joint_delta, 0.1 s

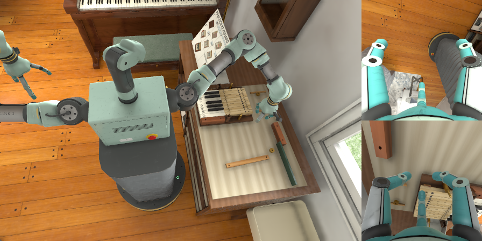R joints 108 49 99 102 62 76 -60, 46 -674 112, -1 -1 -100, 34 94 -2, 51, tips 0 -33 147, 29 17 147, -29 17 147. L joints 130 89 -100 123 -135 151 -76, 289 453 301, 0 0 -100, 64 -77 0, 142, tips 0 82 147, 71 -41 147, -71 -41 147. Torso joints 335. Base. Camera -415 -82 1082, 46 -13 -88, -18 -98 5

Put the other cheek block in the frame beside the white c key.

R507616496338451512454501t500500500i501500501m500499499 B500500500
